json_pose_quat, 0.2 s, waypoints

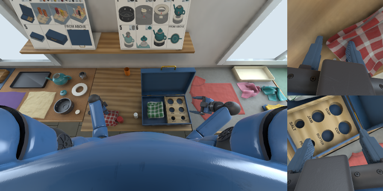R 375 -360 194, 41 48 -78, 91 -26 31, 93. L 387 336 18, -3 -2 -100, -79 -61 4, 48. Base. Head 0 63. Camera 94 0 893, 45 0 -89, 0 -100 0
{"right": {"position": [0.375, -0.360, 0.194], "rotation": [0.059, -0.723, -0.604, -0.330], "gripper": 0.093}, "left": {"position": [0.387, 0.336, 0.018], "rotation": [0.018, 0.896, -0.444, -0.009], "gripper": 0.048}, "base": [0.000, 0.000, 0.000], "head": [0.002, 1.099]}

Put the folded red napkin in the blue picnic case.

{"left": {"position": [0.387, 0.336, 0.016]}}
